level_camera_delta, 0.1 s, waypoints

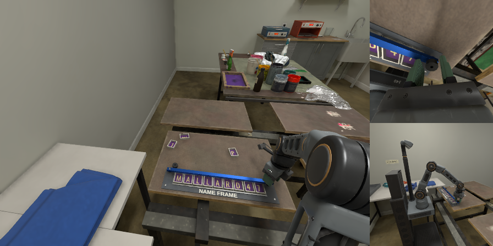R 359 580 375, 0 100 0, 88 0 48, 37. Base. Head 9 37. Camera 628, 0 61 79, 100 0 0

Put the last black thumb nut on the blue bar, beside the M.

R500497500500423501500 E499500
